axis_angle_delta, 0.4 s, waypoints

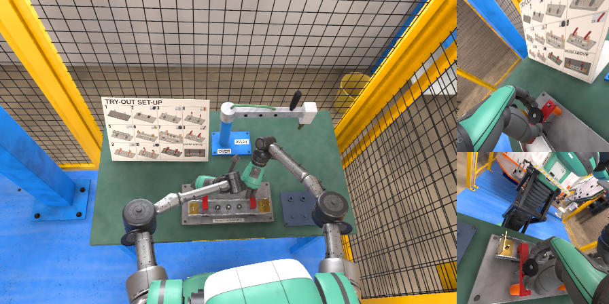R 471 -93 112, -1 1 -100, -91 40 1, 35, tips 16 22 125, 24 71 125, 6 71 125, -10 40 66, -22 39 59. L 470 96 115, 1 0 -100, -31 -95 0, 33, tips 15 -23 124, 24 -70 126, 7 -72 126, -10 -40 66, -22 -39 59. Base. Camera 35 126 1336, 44 -10 -89, -5 -100 8

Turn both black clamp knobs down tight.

right position: 0.0 -0.2 0.0; rotation: -0.06 -0.04 -1.00 13.9; gripper: 1.5; thumb: 0.2 2.8 -0.9; index: -0.2 -1.4 -0.4; middle: -0.1 -1.3 -0.5; ring: 0.0 0.0 -0.3; little: 0.1 0.0 -0.2
left position: -0.1 -0.1 0.0; rotation: 0.00 -0.01 -1.00 13.5; gripper: 1.5; thumb: 0.2 -2.3 -0.7; index: -0.2 1.3 -0.4; middle: -0.1 1.4 -0.5; ring: 0.0 0.0 -0.3; little: 0.1 0.0 -0.3
base: 0.0 0.0 0.0
